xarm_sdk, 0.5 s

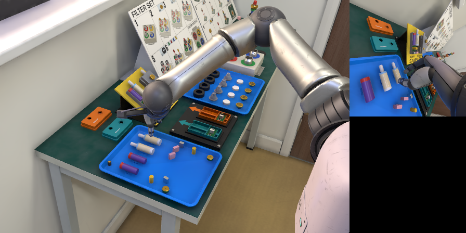R 489 -298 69, 0 -1 -100, 32 -95 1, 8, tips 13 25 104, 13 54 106, 6 36 63, -8 34 56. Base. Camera 259 444 697, 17 -78 -60, -96 -26 6
arm.set_servo_cartesian([489.2, -298.0, 69.2, 179.2, 0.4, 18.7])
arm.set_gripper_position(80)
arm.move_thumb(13.0, 25.1, 104.4)
arm.move_index(12.7, 54.2, 105.7)
arm.move_middle(5.6, 36.3, 62.5)
arm.move_ring(-8.2, 33.6, 55.6)
base.move(0.0, 0.0, 0.0)

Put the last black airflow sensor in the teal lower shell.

arm.set_servo_cartesian([569.4, -199.4, 48.4, 179.9, 0.1, -9.1])
arm.set_gripper_position(87)
arm.move_thumb(13.0, 24.8, 104.4)
arm.move_index(12.6, 54.1, 105.7)
arm.move_middle(5.5, 36.2, 62.5)
arm.move_ring(-8.2, 33.6, 55.7)
base.move(0.0, -0.2, 0.0)
